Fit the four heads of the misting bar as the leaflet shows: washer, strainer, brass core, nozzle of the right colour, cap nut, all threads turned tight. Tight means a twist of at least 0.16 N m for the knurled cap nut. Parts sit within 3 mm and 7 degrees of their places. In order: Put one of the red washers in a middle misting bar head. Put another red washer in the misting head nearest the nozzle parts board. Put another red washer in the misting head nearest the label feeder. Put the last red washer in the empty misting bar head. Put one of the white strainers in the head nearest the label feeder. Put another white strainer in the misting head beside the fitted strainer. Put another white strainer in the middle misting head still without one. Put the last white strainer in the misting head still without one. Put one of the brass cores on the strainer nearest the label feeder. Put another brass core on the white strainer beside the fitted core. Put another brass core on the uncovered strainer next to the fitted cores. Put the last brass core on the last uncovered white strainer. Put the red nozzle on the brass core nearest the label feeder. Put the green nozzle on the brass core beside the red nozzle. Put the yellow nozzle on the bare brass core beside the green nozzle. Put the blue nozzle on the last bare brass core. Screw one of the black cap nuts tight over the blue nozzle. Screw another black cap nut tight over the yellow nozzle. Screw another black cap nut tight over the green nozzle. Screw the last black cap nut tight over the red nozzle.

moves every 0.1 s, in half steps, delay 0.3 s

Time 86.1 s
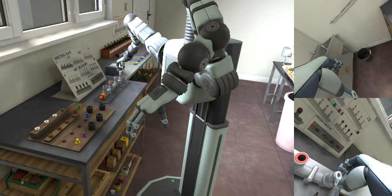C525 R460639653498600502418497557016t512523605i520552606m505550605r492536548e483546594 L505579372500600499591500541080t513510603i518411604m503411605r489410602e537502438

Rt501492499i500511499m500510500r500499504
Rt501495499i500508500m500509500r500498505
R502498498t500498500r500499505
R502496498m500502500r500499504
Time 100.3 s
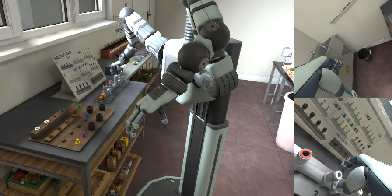C525 R454640631498600502413497549034t513516605i520562605m506563605r492534552e478537585 L505579372500600499591500541080t513510603i518411604m503411605r489410602e537502438

R490456475500496500500
R478454454500490500500
R466472428500486500500
R459488413500486500500
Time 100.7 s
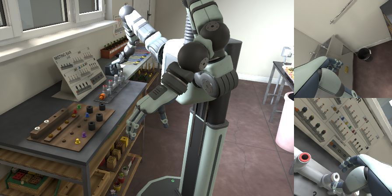C525 R454635630498600502413497549034t513516605i520563605m506563605r492534555e478534583 L505579373500600499591500541080t513510603i518411604m503411605r489410602e537502438

R457494409500484500500
R456496407498482500500
R458496407498484500500
R457494409500484500500
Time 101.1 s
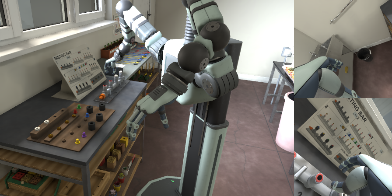C525 R445630614498600502408497540034t513516605i520563605m506563605r492534555e474527572 L505579372500600499591500541080t513510603i518411604m503411605r489410602e537502438

R456494407500484500500
R456496407500484500500
R456496407500482500500
R456496407498482502500
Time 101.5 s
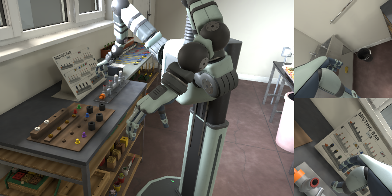C525 R435629593498600501404498528034t513516605i520563605m506563605r492534555e471523560 L505579372500600499591500541080t513510603i518411604m503411605r489410602e537502438

R457498409498484502500
R457500409500484500500
R457502409500484500500
R456504407500484500500
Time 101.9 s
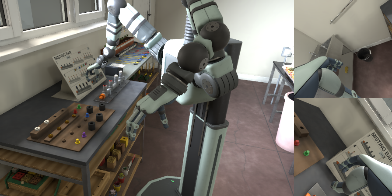C525 R425629572497600500401497515034t513516605i520563605m506563605r492534555e468522546 L505579372500600499591500541080t513510603i518411604m503411605r489410602e537502439

R456508407500484500500
R457508409500484500500
R457510409498482500500
R457510411498482502500
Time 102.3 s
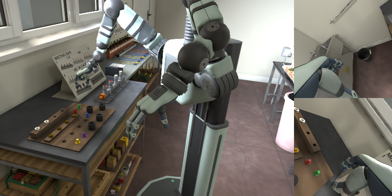C525 R415630552498600500400498502034t513516605i520563605m506563605r492534555e466523532 L505579372500600499591500541080t513510603i518411604m503411605r489410602e537502439

R457510409500484502500
R457512409500484500500
R457512409500484500500
R457512411500484502500
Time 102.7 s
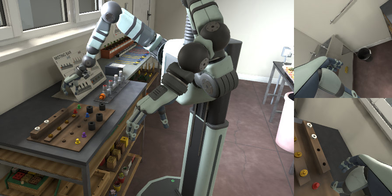C525 R405632532497600500401497489034t513516605i520563605m506563605r492534555e464527521 L505579372500600499591500541080t513510603i518411604m503411605r489410602e537502439

R457512411500484502500
R459512417500484500500
R464512425500486500500
R471514438500488502500
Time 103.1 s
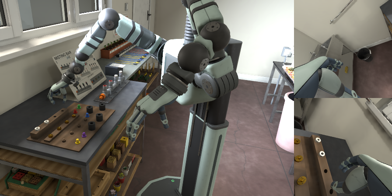C525 R395635511497600500403497477034t513516605i520563605m506563605r492534555e463533513 L505579372500600499591500541080t513510603i518411604m503411605r489410602e537502439

R481524457498492502500
R490530477498496500500
R497526490500498500500
R500518498
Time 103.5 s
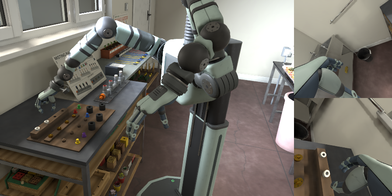C525 R387639495498600500405498468034t513516605i520563605m506563605r492534555e461541508 L505579372500600499591500541080t513510603i518411604m503411605r489410602e537502439

R502508500
hold
hold
hold
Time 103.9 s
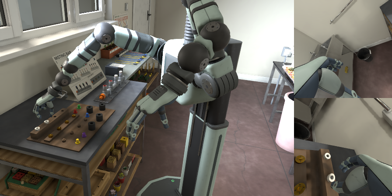C525 R386644493498600499406498467034t513516605i520563605m506563605r492534555e459547507 L505579372500600499591500541080t513510603i518411604m503411605r489410602e537502439

R500508502t500504500i500497500m500498501
R502520502i500496500m500496501
R502526502i500496500m500495500
R502524502t500505499m500498499
R502516502t500501500m500498500
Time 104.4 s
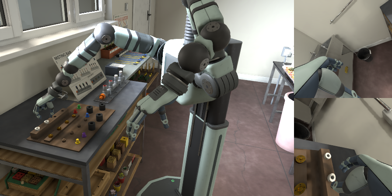C525 R386645493498600499406498466033t513517605i520562605m506563605r492534555e459548507 L505579372500600499591500541080t513510603i518411604m503411605r489410602e537502439

R502510502m500499500
R502504500
hold
hold
